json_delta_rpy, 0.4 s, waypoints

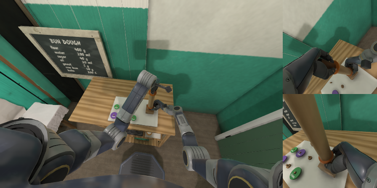R 529 -12 74, -13 73 -67, 98 18 0, 11, tips 17 29 124, 16 65 125, 6 45 62, -10 43 56, -22 42 51. L 526 -11 310, 2 5 -100, -95 32 -1, 17, tips 17 -30 124, 25 -60 125, 6 -64 125, -10 -43 56, -22 -41 51. Base. Head 8 54. Camera 107 9 841, 58 8 -81, 14 -99 0

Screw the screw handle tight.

{"right": {"position": {"x": 0.5, "y": 0.2, "z": 0.2}, "rotation": {"roll": -0.7, "pitch": -0.2, "yaw": 0.1}, "grip": 0.00, "thumb": {"thumb_x": 2.8, "thumb_y": 36.2, "thumb_z": -17.1}, "index": {"index_x": 7.1, "index_y": -37.1, "index_z": -19.7}, "middle": {"middle_x": 0.0, "middle_y": -0.7, "middle_z": 0.8}, "ring": {"ring_x": -0.3, "ring_y": -0.5, "ring_z": -0.2}, "little": {"little_x": 0.3, "little_y": 0.0, "little_z": -0.1}}, "left": {"position": {"x": -1.7, "y": 1.7, "z": 0.2}, "rotation": {"roll": 0.0, "pitch": 0.1, "yaw": -17.3}, "grip": 0.01, "thumb": {"thumb_x": -1.9, "thumb_y": -27.2, "thumb_z": -11.0}, "index": {"index_x": -3.1, "index_y": 11.3, "index_z": -4.2}, "middle": {"middle_x": -0.5, "middle_y": 16.0, "middle_z": -7.0}, "ring": {"ring_x": -0.1, "ring_y": -0.2, "ring_z": -0.2}, "little": {"little_x": 0.3, "little_y": 0.0, "little_z": 0.0}}, "base": {"forward": 0.3, "left": -0.3, "turn_left": 0.1}, "head": {"pan": -0.6, "tilt": 0.3}}
